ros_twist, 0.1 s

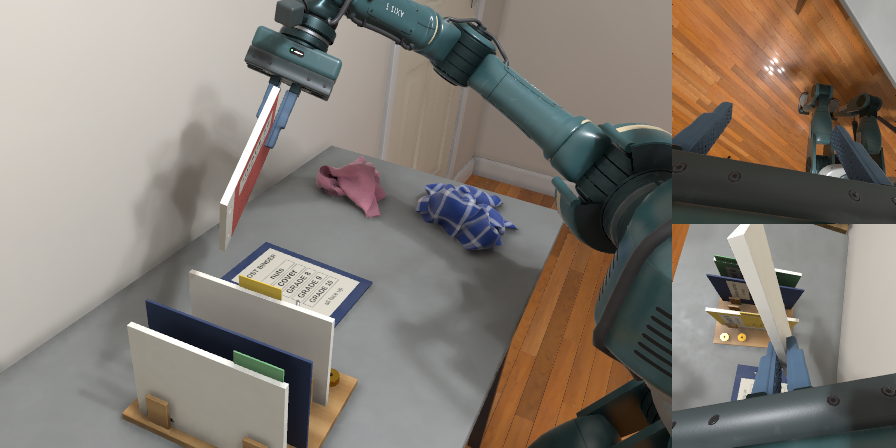R 545 -215 338, 36 43 -83, 93 -21 30, 8. L 273 390 295, 0 0 -100, 0 -100 0, 110. Base. Camera 531 490 645, -10 -85 -52, -99 8 7

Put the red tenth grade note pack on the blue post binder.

right_twist: {linear: {x: -0.050, y: -0.133, z: -0.089}, angular: {x: 1.03, y: 0.58, z: -0.75}}
right_gripper: {position: 0.000}
left_twist: {linear: {x: 0.000, y: 0.000, z: 0.000}, angular: {x: 0.00, y: 0.00, z: 0.00}}
left_gripper: {position: 0.110}
cmd_vel: {linear: {x: 0.000, y: 0.000}, angular: {z: 0.00}}
